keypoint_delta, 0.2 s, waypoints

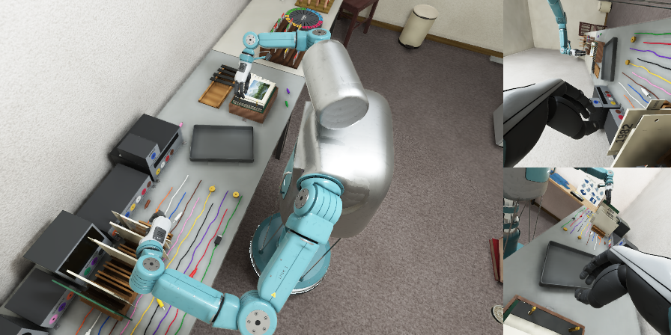R 14 928 1024, 7 99 -10, -49 -6 -87, 19, tips 15 31 124, 24 65 125, 6 65 124. L -260 866 351, -54 72 43, -42 21 -88, 14, tips 15 -32 124, 24 -62 125, 7 -62 125. Base. Camera 1110, 4 83 55, 100 -5 0

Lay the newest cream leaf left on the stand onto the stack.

R470485481529494479517492475t500497500i500500500m501501501 L479529491496500494494500495t500500500i500500500m500500500 B500500500
